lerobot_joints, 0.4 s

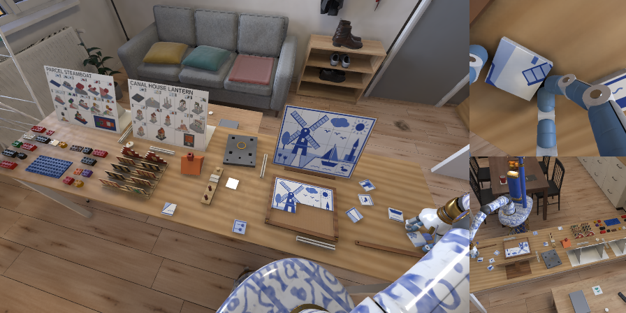R joints 10 66 -8 62 9 52 -72, 641 -146 14, 0 -1 -100, 59 81 -1, 40, tips 0 -71 147, 6 2 146, -6 2 146. Torso joints 534. Base. Head 45 54. Camera -8 203 790, 42 42 -81, 71 -71 0
{"j1.pos": 9.8, "j2.pos": 66.3, "j3.pos": -8.0, "j4.pos": 62.3, "j5.pos": 8.7, "j6.pos": 51.8, "j7.pos": -72.1, "grip.pos": 28, "thumb_x.pos": 0.0, "thumb_y.pos": -70.9, "thumb_z.pos": 147.2, "index_x.pos": 6.2, "index_y.pos": 1.8, "index_z.pos": 145.7, "middle_x.pos": -6.3, "middle_y.pos": 1.6, "middle_z.pos": 145.8, "t1.pos": 534.3, "forward.pos": 0.0, "left.pos": 0.0, "turn_left.pos": 0.0, "pan.pos": 45.0, "tilt.pos": 53.6}

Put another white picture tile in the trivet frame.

{"j1.pos": 9.8, "j2.pos": 66.4, "j3.pos": -8.0, "j4.pos": 62.3, "j5.pos": 8.7, "j6.pos": 51.8, "j7.pos": -72.1, "grip.pos": 14, "thumb_x.pos": 0.0, "thumb_y.pos": -58.4, "thumb_z.pos": 149.0, "index_x.pos": 1.7, "index_y.pos": 1.1, "index_z.pos": 143.7, "middle_x.pos": -1.6, "middle_y.pos": 1.2, "middle_z.pos": 144.0, "t1.pos": 534.3, "forward.pos": -0.1, "left.pos": 0.0, "turn_left.pos": 0.0, "pan.pos": 45.0, "tilt.pos": 53.6}
